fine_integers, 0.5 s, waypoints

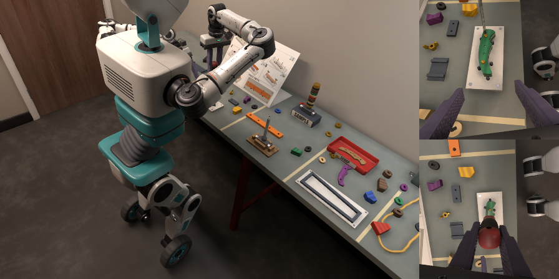R 421 16 209, 0 0 -100, -95 30 0, 33. L 412 161 70, 6 -57 -82, -99 -10 0, 90. Base. Camera -446 -780 889, 53 49 -70, 71 -71 5
42060,1614,20945,-18599,25260,-8,3272,41181,16089,7031,19781,-17824,6215,9013,0,0,0

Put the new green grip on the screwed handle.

41838,1631,20930,-29112,11823,40,0,41175,16094,7025,19779,-17820,6209,9013,-1,-3,5
